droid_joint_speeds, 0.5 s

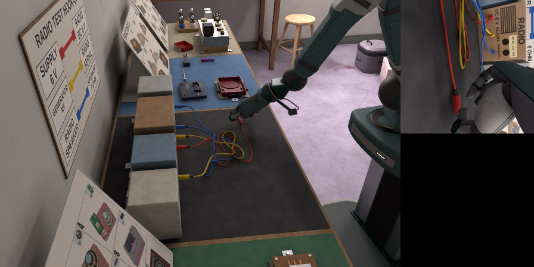R joints 22 13 139 -25 -48, 500 -191 16, 21 -56 -80, 96 25 7, 12, tips 17 28 107, 18 66 108, 7 44 74. Torso joints 472. Base. Camera 833 772 655, -16 -81 -57, -98 22 -3

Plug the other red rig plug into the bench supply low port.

[0.00, 0.08, 0.02, -0.13, -0.01, 0.89, -0.001, 0.003, 0.001, 0.001, -0.006, 0.000, 0.000, 0.000, 0.000, 0.000, 0.000, 0.000, 0.000]
